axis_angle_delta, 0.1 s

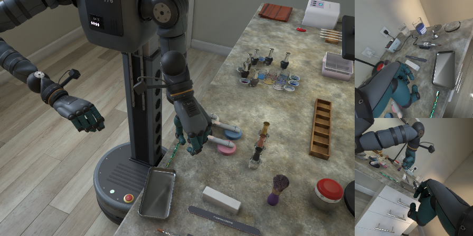R 340 98 62, 10 56 -82, 14 81 57, 6, tips 18 32 106, 18 62 108, 6 43 74, -10 40 66, -21 39 60. L 308 356 86, 2 -1 -100, -55 -84 0, 6, tips 17 -32 106, 18 -62 108, 6 -43 75, -10 -40 66, -21 -39 60. Camera 806 523 639, -70 -28 -65, -40 92 4

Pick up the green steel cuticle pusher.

right position: 0.0 0.0 0.0; gripper: 0.6; thumb: 0.0 0.0 0.1; index: 0.0 0.0 0.0; middle: 0.0 0.0 0.0; ring: 0.0 0.0 0.1; little: 0.0 0.0 0.0
left position: -0.1 0.9 0.8; rotation: 0.04 0.05 -1.00 8.0; gripper: 0.5; thumb: 0.0 0.0 0.0; index: 0.0 0.0 0.0; middle: 0.0 0.0 0.0; ring: 0.0 0.0 0.0; little: 0.0 0.0 0.0
